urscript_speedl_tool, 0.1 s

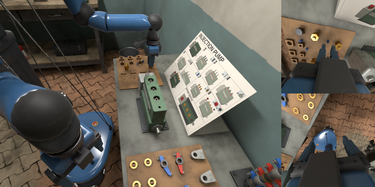R -136 409 124, 0 100 0, -56 0 -83, 94. L 72 505 694, 0 100 0, 17 0 -99, 19. Base. Camera 590, 2 74 67, 100 -3 0

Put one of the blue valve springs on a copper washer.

speedl(in_tool([0.000, 0.000, 0.000, 0.00, 0.00, 0.00]), a=5) # right
rq_move(0) # right
speedl(in_tool([0.002, 0.001, 0.013, 0.00, 0.00, 0.00]), a=5) # left
rq_move(204) # left
set_base([0.000, 0.000, 0.00])
